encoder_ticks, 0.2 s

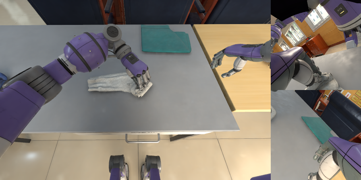R joints 17 111 -7 117 -86 23 -174, 468 -342 852, 0 -1 -100, 91 41 -1, 37, tips 15 21 124, 21 72 125, 4 73 125, -12 72 121. L joints 89 21 -62 76 118 -92 -87, 419 -24 804, -31 -30 -90, 65 62 -43, 0, tips 17 -39 125, 22 -52 126, 4 -47 126, -13 -47 122. Torso joints 328. Base. Head 0 60. Camera 180 0 1191, 50 0 -87, 0 -100 0
2237,3317,1969,3384,1068,2309,73,37,15,21,124,21,72,125,4,73,125,-12,72,121,3055,2282,1340,2907,3391,999,1058,0,17,-39,125,22,-52,126,4,-47,126,-13,-47,122,328,0,0,2048,2047,2732

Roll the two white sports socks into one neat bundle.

2237,3317,1969,3384,1068,2309,73,37,15,20,124,21,73,125,4,73,125,-12,72,121,3056,2279,1343,2891,3395,990,1047,0,22,-84,97,17,-22,110,5,-33,117,-13,-48,122,328,0,0,2048,2047,2730
